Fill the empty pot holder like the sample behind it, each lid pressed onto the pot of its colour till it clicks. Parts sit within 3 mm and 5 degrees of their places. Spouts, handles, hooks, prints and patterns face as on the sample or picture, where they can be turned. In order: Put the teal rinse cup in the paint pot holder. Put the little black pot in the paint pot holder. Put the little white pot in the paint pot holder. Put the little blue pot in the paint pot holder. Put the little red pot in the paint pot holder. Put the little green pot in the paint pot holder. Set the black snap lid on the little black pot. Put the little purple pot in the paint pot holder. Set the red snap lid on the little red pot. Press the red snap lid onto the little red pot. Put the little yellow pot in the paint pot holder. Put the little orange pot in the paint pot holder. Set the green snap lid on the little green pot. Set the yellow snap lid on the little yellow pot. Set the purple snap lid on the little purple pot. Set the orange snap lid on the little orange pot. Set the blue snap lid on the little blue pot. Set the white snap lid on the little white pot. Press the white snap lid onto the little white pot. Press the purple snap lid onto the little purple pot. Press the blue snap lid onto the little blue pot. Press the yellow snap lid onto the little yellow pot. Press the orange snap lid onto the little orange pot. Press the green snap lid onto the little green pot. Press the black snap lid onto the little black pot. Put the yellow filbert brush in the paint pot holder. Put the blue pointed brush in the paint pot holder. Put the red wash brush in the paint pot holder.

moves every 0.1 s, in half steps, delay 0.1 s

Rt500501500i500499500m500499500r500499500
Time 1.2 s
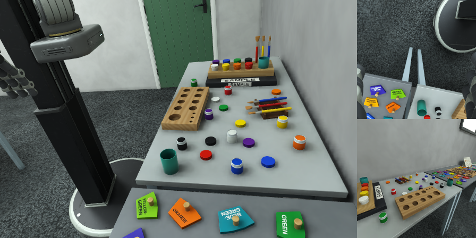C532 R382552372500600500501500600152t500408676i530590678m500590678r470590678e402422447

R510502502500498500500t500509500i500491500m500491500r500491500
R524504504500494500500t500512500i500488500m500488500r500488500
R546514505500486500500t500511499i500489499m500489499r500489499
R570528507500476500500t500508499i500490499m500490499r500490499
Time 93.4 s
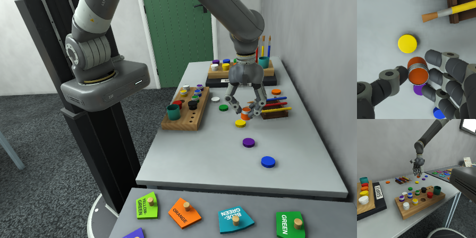C532 R544608430501600499596499471029t500475675i530521677m500528678r470520677e474471407

R422484574501492502500
R421484572501492502500
R422486574503492501500
R423488576503492501500
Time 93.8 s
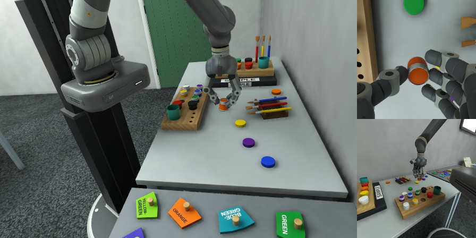C532 R526604447501600499597499477029t500475675i530521677m500528678r470520677e466462415

R424490573501492502500
R422492574501490502500e478476537
R421494577501490502500e481480535
R422498574501492502500
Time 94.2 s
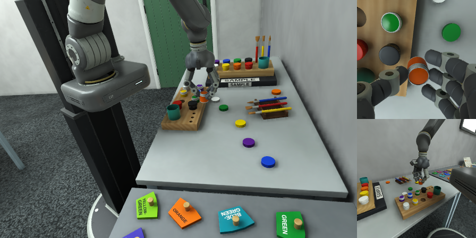C532 R508602464501600500599499484029t500475675i530521677m500528678r470520677e460456425

R424504573501492502500
R429514571501492502500
R436524561503494501500t500505499m500492498
R457532540
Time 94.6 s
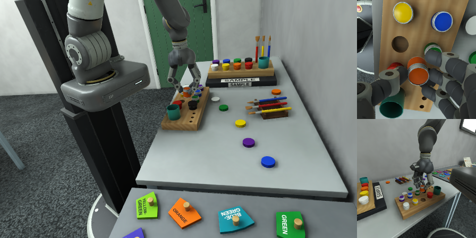C532 R492604479500600499599500489029t500475675i530521677m500528678r470520677e459454435

R478534519501498502500
R494522507
hold
R499500498
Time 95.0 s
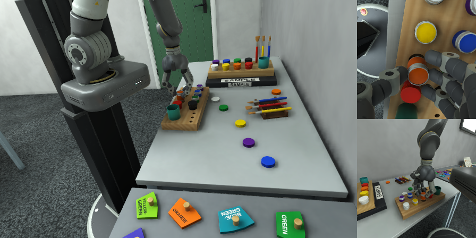C532 R488610483500600500600500491029t500476675i530521677m500528678r470520677e464456439

hold
Rt500504499
R498506501499500494500
R494512501498500490500
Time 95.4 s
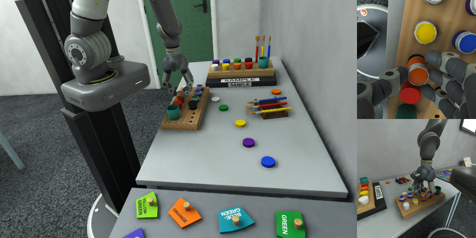C532 R488610483500600500600500491029t500475676i530521677m500528678r470520677e464456440

R495512503t500504499r500500501
R500512500
R501518497
R500522500t500503500m500494499
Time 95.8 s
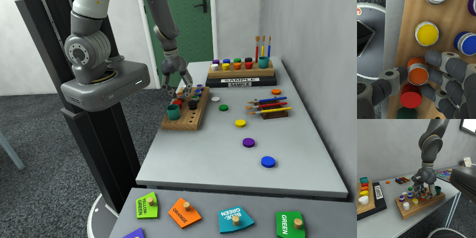C532 R487614483504600499599496491029t500475676i530521677m500527678r470520677e466456444

R499516503t500501500m500498500
R500506500t500499500i500501500m500501500r500501500
Rt500498500i500503500m500502500r500503500
Rt500497500i500504500m500503500r500504500
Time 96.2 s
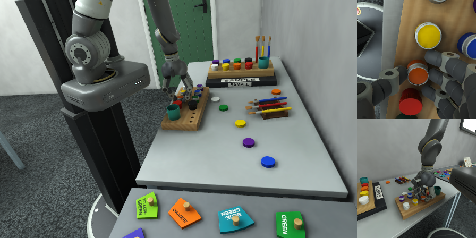C532 R487616483504600499599496491031t500474676i530521677m500529679r470521678e468458446

Rt500495500i500505500m500504500r500505500
Rt500494499i500506500m500504499r500507500
Rt500496500i500506501m500501500
Rm500498500
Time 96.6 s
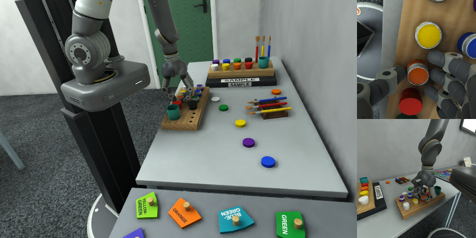C532 R487616483504600499599496491040t500469676i530527677m500533678r470527678e468458446

Rt500499500r500502500
hold
R500498500
R500484500
R504468498t500496500i500504500m500504500r500504500
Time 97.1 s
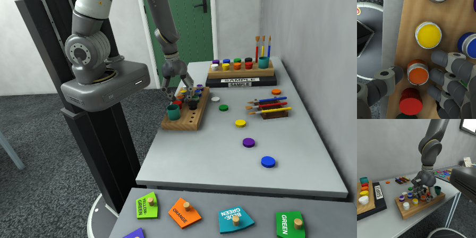C532 R487616483504600499599496491039t500468676i530530678m500530678r470530678e466457445

R523458492
R548458484m500503500e482494453
R573472477501500502500
R592486470
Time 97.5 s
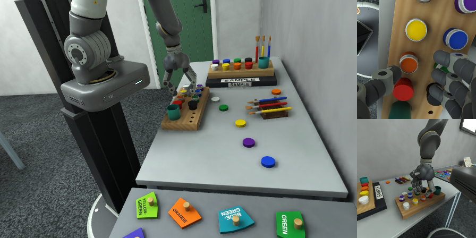C532 R494607481504600499599496491046t500464676i530533678m500534678r470533678e463455436

R600494469502500504500
R600502469
R598512469501500502500
R595520471
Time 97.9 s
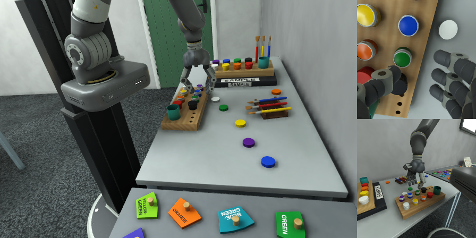C532 R516607474501600500600499491046t500464676i530534678m500534678r470534678e473463427

R585536474498502501500e559552479
R569550479498500501500
R541550488500500500500
R515538495
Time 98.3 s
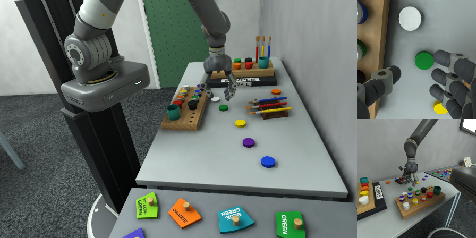C532 R533615469499600500600501491047t500464676i530534678m500534678r470534678e485475423

R503520501
hold
hold
hold
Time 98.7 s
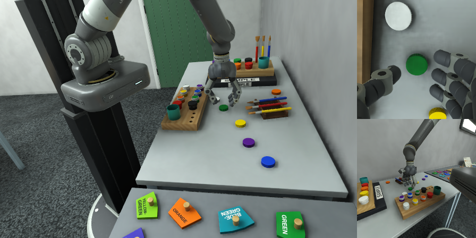C532 R534619469500600500600500490047t500464676i530534678m500534678r470534678e487476424

hold
hold
R500508500
R500518500
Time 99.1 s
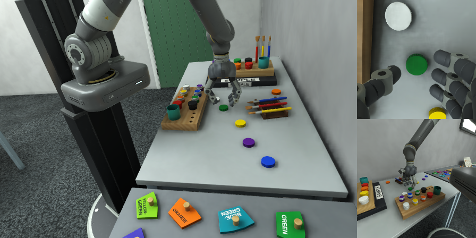C532 R534620469500600500600500490047t500464676i530534678m500534678r470534678e487476424

R500528500
R500532500t500504500i500496500m500495500r500497500
R500522500t500505500i500495500r500496500
R499512498t500505500i500495500m500494500r500496500
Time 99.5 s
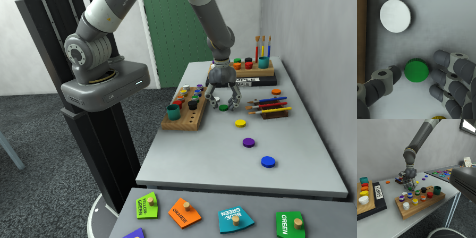C532 R535626469500600500600500490041t500466676i530531678m500531678r470532678e491480425

Rt500505500i500496500r500496501
Rt500501500i500499500m500499500r500500501
Rt500503499i500499500m500498499r500500499
Rr500500499
Rt500504499i500498499m500496499r500498499
Rm500495499
